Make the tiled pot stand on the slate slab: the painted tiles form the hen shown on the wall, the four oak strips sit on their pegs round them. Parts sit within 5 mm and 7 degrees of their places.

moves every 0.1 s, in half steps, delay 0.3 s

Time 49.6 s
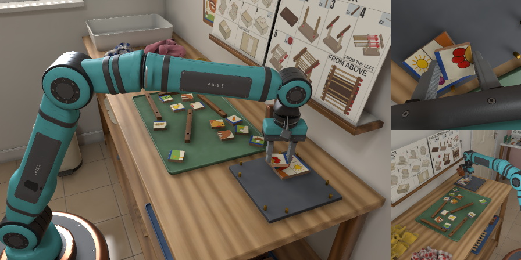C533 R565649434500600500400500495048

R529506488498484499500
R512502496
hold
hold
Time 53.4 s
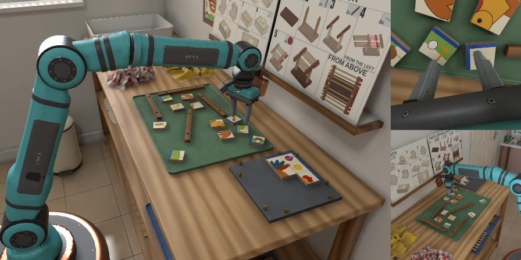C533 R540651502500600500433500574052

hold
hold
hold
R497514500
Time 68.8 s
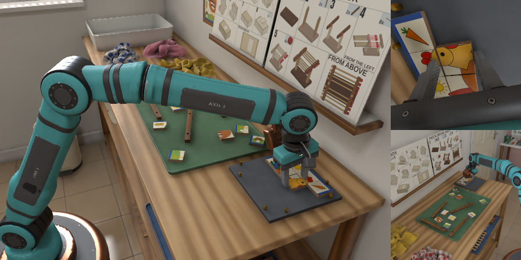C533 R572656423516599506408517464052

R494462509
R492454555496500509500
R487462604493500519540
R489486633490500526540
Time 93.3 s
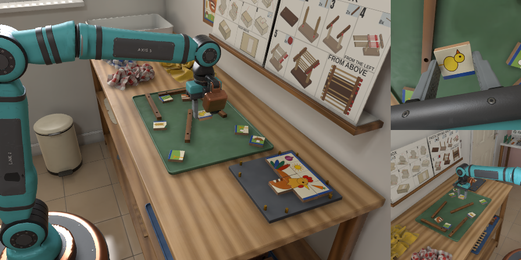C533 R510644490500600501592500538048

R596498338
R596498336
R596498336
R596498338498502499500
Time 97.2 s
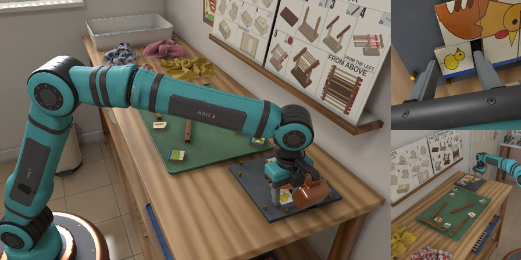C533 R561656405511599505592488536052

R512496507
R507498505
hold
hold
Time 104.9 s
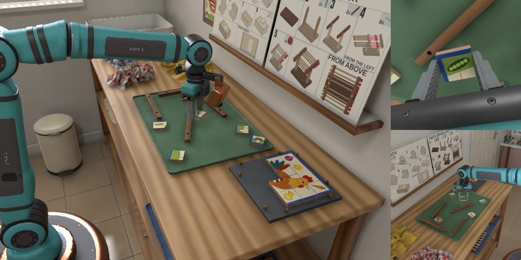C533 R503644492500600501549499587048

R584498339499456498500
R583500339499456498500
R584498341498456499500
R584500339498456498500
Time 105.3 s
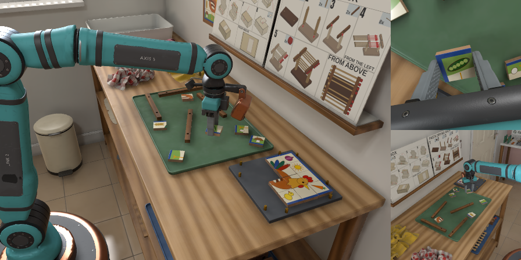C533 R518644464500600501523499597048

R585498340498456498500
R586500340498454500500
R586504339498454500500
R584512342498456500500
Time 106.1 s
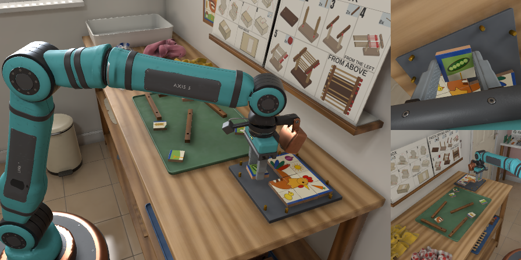C533 R544645416500600500477499597048

R515526469500492500500
hold
hold
hold
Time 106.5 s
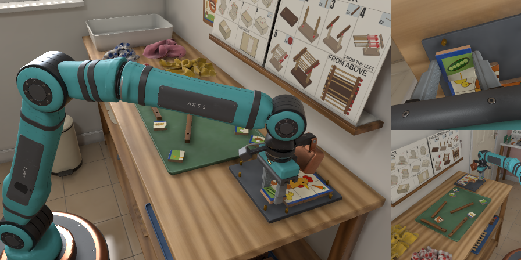C533 R551651402500600500465500594048

hold
hold
hold
R495496502
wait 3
R497496501
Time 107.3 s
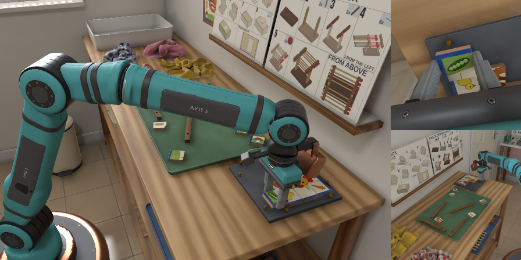C533 R552653401500600500464500593048

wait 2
R499500502
R501506503
R501514503
R499518502
R499518502
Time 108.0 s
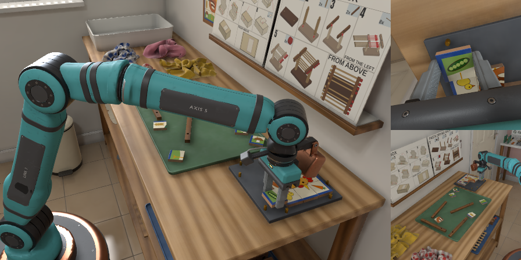C533 R551652402500600500464500593048

R499516502
R499512502
R499508502
hold
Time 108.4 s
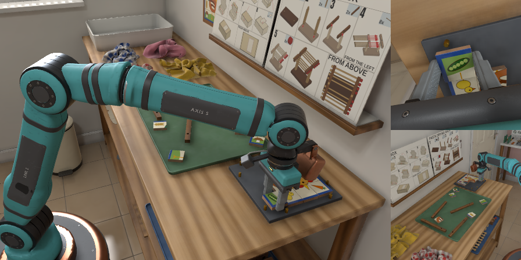C533 R552655402500600500464500593048

R498498499500498500504
hold
hold
hold
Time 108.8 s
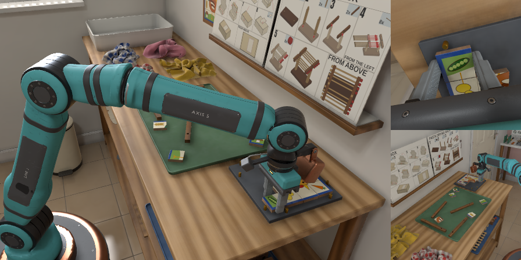C533 R552657402500600500464500593048

R497498501
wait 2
R497480501
R497460503
R491442518
R481434542498502499504
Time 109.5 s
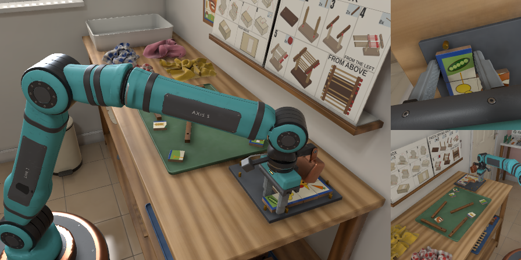C533 R552658402500600500463500593052

R464436587498504499500
R447442630500506500500
R435462657500508500500
R431476671501508498500
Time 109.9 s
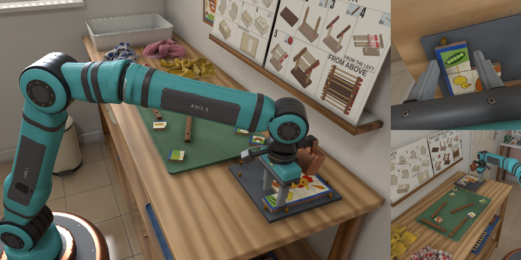C533 R552651404500600500463500593056

R430492675500508500500
R428496674502508501500
R428498676502508501500
R428498674502508501500
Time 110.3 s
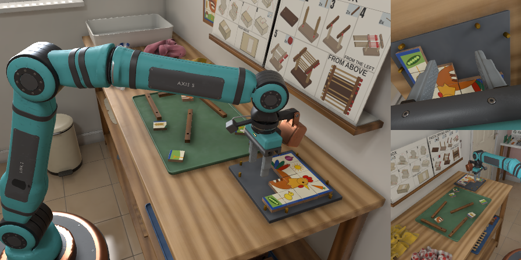C533 R543644426500600499467501594056

R428496676
R428498675502508501500
R430496675
R429498675502508501500
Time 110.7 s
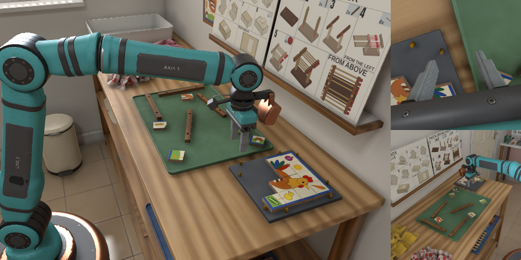C533 R532644454500600499471501596056

R429498676502508499500
R429498676502508499500
R428498678502508500500
R429498676500508500500
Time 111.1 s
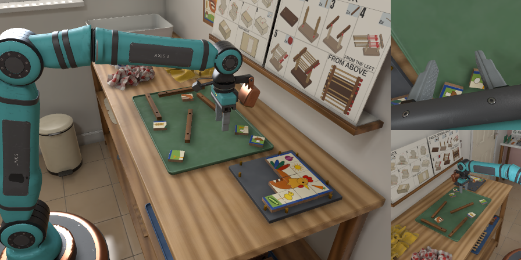C533 R521644482500600499475500597056

R429498677500508500500
R429498677502508500500
R429502677502508500500
R432510674502508500500
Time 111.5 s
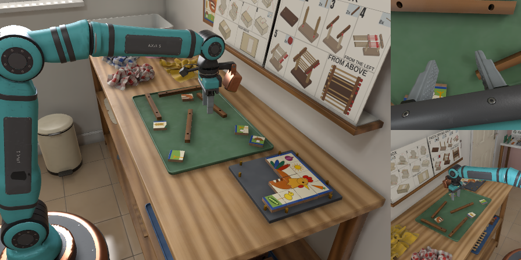C533 R510644509500600500479500598056

R439524656
R449534631502504500500
R463538593502504500500
R474540563
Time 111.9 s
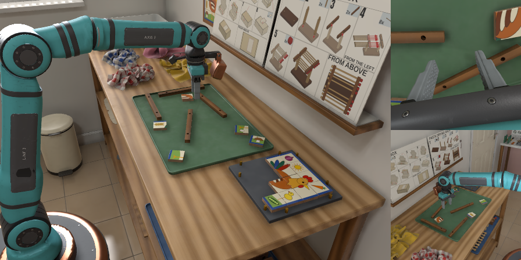C533 R499644537500600499483501599056

R487528532
R494514515
hold
hold
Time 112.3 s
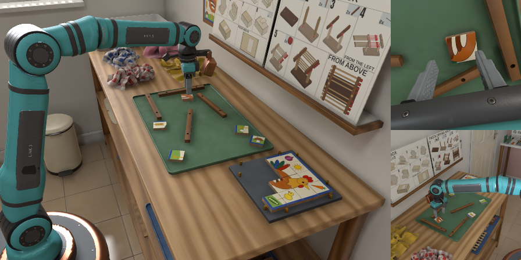C533 R493650555500600499486501599056

hold
hold
hold
R501498496
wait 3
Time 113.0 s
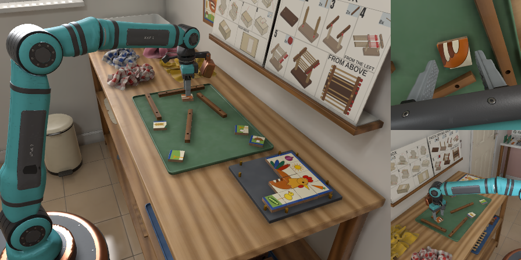C533 R492652557500600500486500599056

hold
R498514498
R498530498
R498538498
R500534498
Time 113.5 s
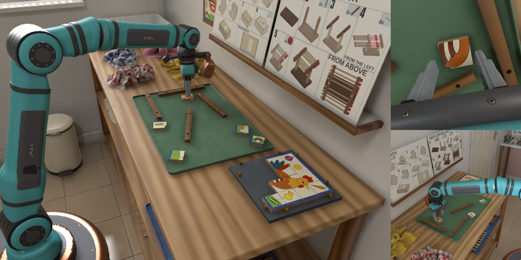C533 R492652557500600500486500599056

R500522498
R500512498
hold
R498500500500502500490
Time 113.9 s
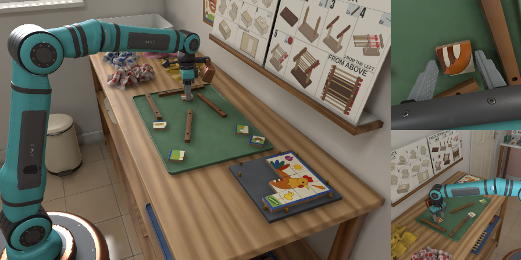C533 R492658557500600500486500599056

hold
hold
hold
R498494498
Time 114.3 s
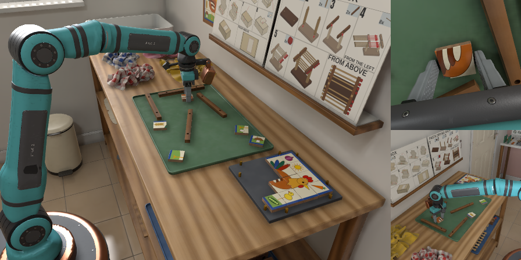C533 R492659557500600500486500599047

R498472498
R501448496500498500500
R506430483500492500500
R518426460500484500500
R536434420500468500500
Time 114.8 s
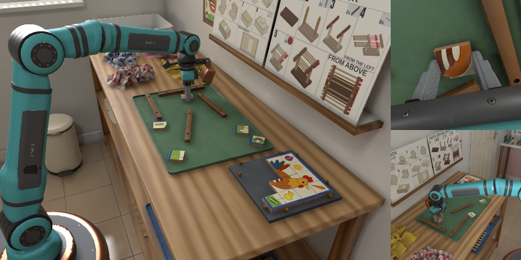C533 R492656557500600500486500599048

R553444381500454500500
R565464354500442500500
R572480342500438500500
R573492339500436500500
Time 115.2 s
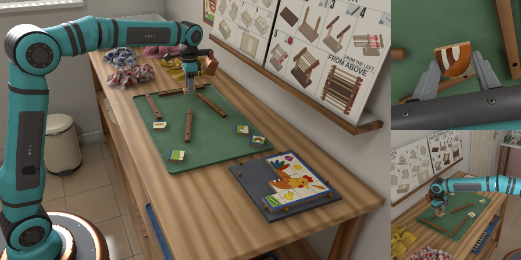C533 R495647550500600500476500597048

R572496339500436500500
R572496338498436499500
R574498339498436499500
R573498339498436499500
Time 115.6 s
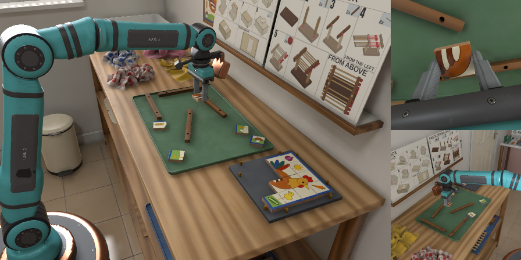C533 R508644522500600500442499581048

R573498340499434499500
R572498341499434498500
R573498340499434498500
R572498340499436498500
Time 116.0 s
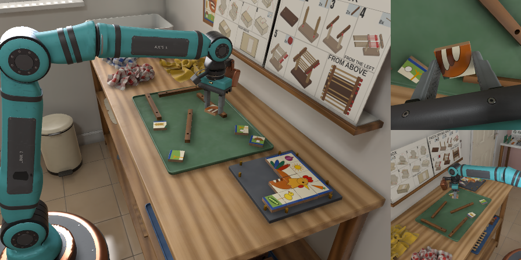C533 R519644500500600500420500560048

R572496340500436500500
R571498339498436501500
R573498341498436500500
R571504340498436498500
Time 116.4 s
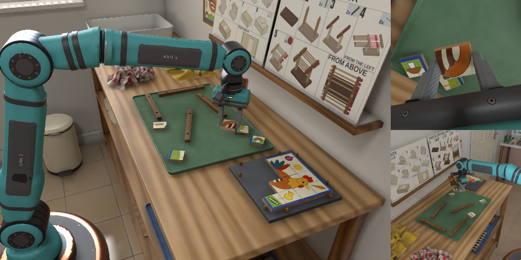C533 R531644475500600501404500528048

R571510344498436498500
R562522360498444498500
R552530383498452500500
R538538416498466500500
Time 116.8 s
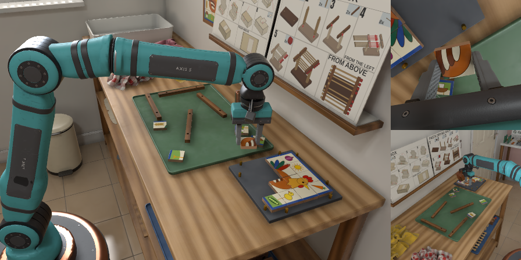C533 R542644449500600501400500493048

R523538444498476499500
R512528470
hold
hold
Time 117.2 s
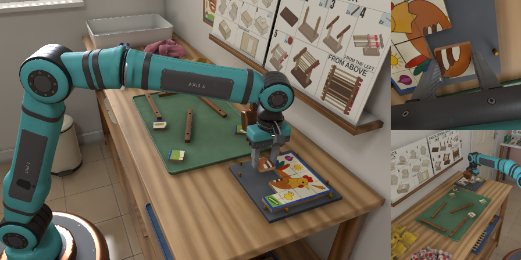C533 R551649431500600501405500467048

hold
hold
hold
hold
R497496503
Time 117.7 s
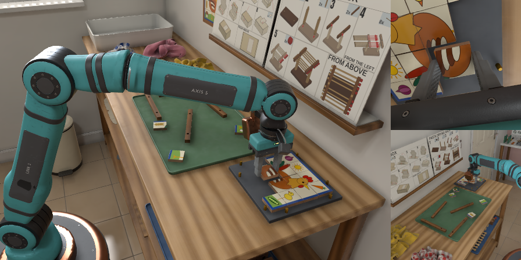C533 R552652428500600500407500464048

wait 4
R496502500500498500500
R495508502
R497514503
R497516503
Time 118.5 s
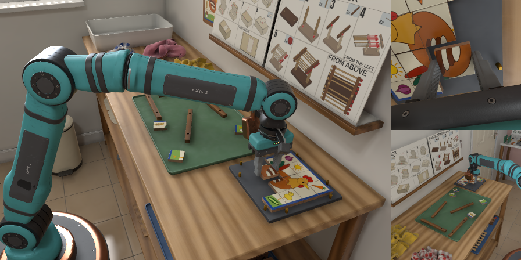C533 R552652429500600500407500464048

R498518499
R499516497
R499512497
hold
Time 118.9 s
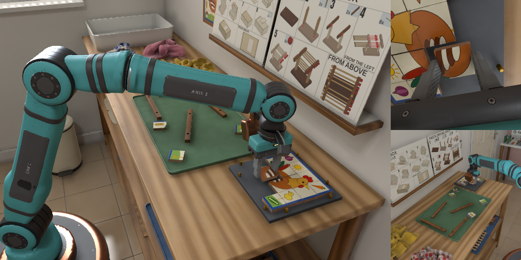C533 R552655429500600500407500463048

R498502499
R498498499500500500504
hold
R497496501501500498500
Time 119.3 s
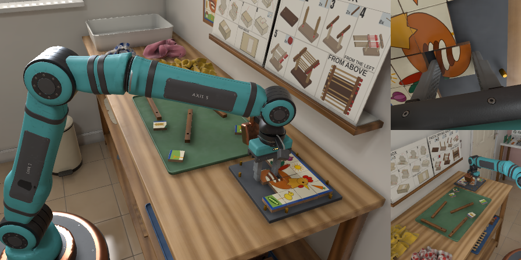C533 R552657429500600500407500463048

R496494500504500491500
R496490500507500481500
R498486499510500474500
R502484501511500472500
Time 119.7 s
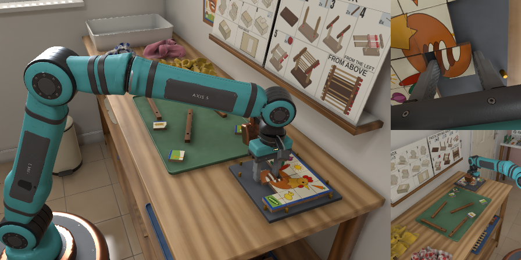C533 R552657428500600500407500463052

R509488504508500480500
R517494507
R520496508
R519498507
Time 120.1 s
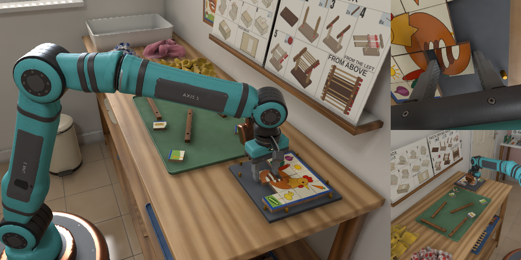C533 R552656429511599505408512463052

R512496507
R507496505
hold
hold
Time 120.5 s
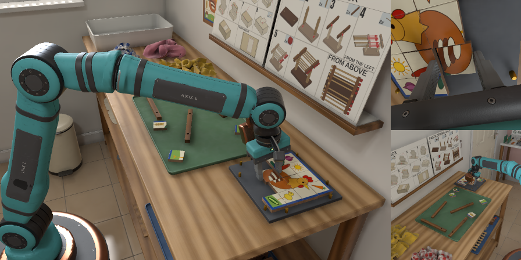C533 R555656430516599506408517464052

hold
hold
R496480499
R493462502
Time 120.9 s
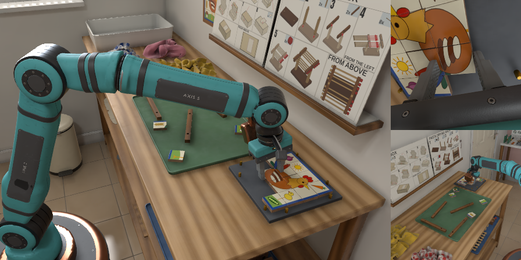C533 R556656430516599506408517464052

R490442513498504506500
R484436535496508511504
R479444576493518517500
R469458615493526519500
R464474642495532520500
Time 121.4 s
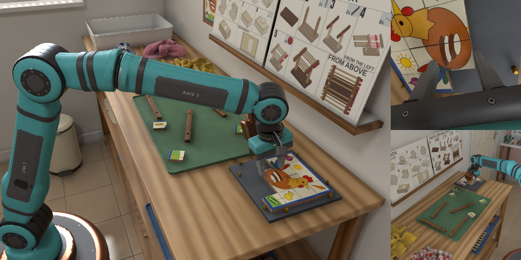C533 R556652430516599506408517464052

R461486653496534520500
R463494656498534514500
R465498656498534508500
R465502656499534504500
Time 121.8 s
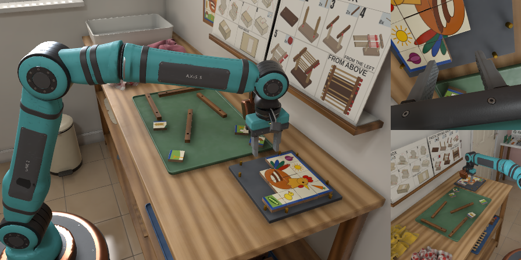C533 R552644445506600502403507475056

R466508655502534500500
R469520638502532500500
R474530616502526500500
R480538585502520500500
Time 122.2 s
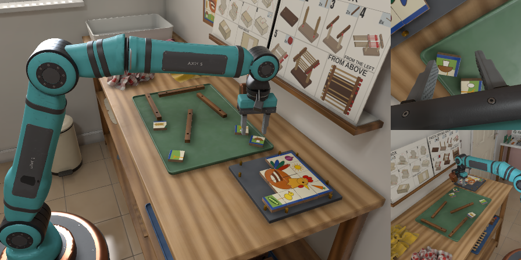C533 R547644470500600499400500494056

R488538557502512500500
R491528531
hold
R497502504
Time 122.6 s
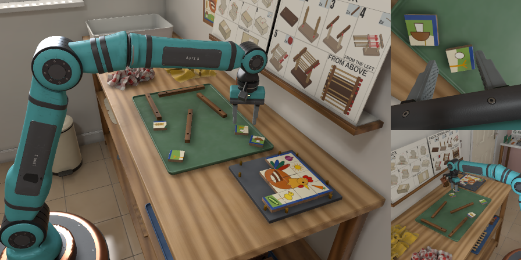C533 R543648490500600500400500509056

hold
hold
R498514500
R498528500
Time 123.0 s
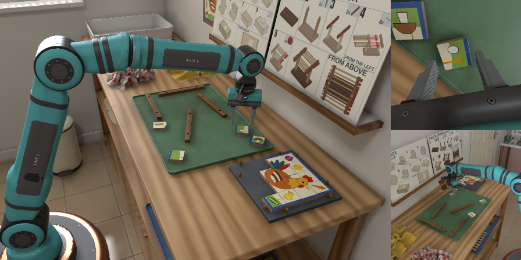C533 R542652493500600500401500512056

R498538500
R498534500
R498522500
hold
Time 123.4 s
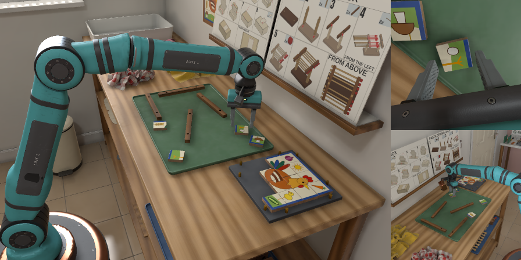C533 R542655494500600500401500512056

hold
R498498500500500500490
R498498500
hold
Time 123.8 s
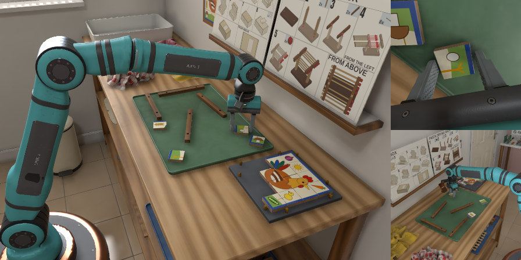C533 R542659493500600500401500512056

hold
R498494500
R498472500
R498448498
R496430484500498498500
R497426462500494498500
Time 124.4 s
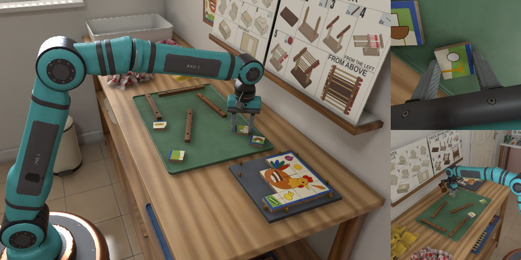C533 R542659493500600500401500512048

R499434420500486500500
R503444379500480500500
R502464349500474500500
R502480338498472500500
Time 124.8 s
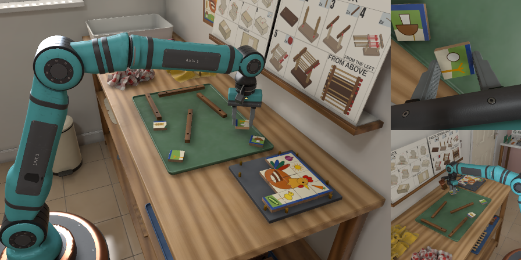C533 R542651492500600500401500511048

R502492336498470500500
R503494336498470500500
R504496334498470500500
R503498333498472500500
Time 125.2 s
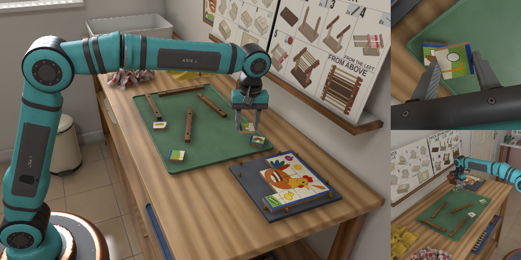C533 R543644471500600501400500498048

R503504335498472500500
R503512338500472500500
R503522355500474500500
R501532378498478499500
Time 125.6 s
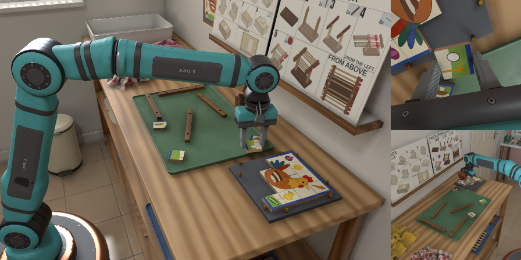C533 R544644441500600500402500480048

R500538412498484499500
R499538441498490499500
R499526468
hold
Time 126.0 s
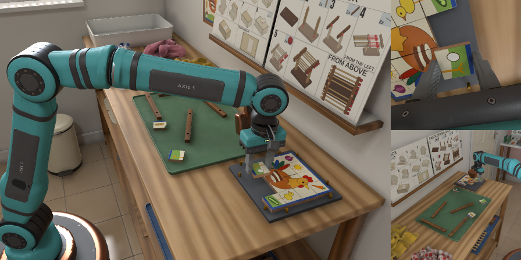C533 R545647421500600501405500468048

hold
R498498499
hold
hold
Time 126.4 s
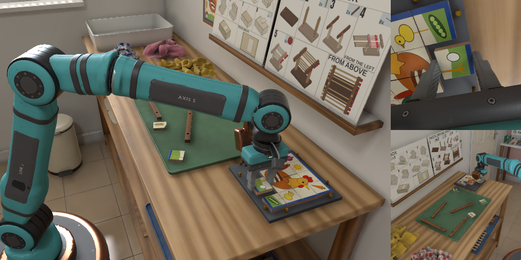C533 R545652413500600500407500464048

R497510501
R497520501500498500500
R498526499
R499522497
R499512497
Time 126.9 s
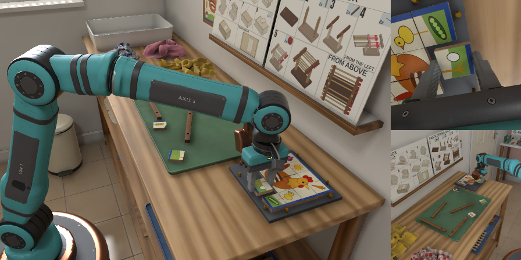C533 R545653413500600500407500464048

R499506497
hold
R498500499500500500504
hold
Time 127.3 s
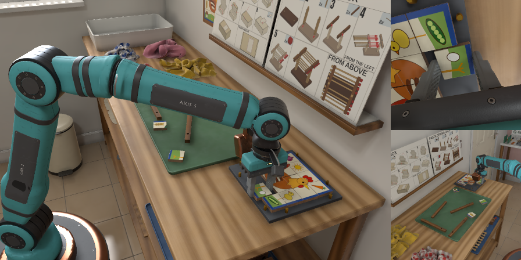C533 R545657413500600500407500463048

R497498501501500498500
R497494501504500491500
R497490501507500481500
R498486499510500474500
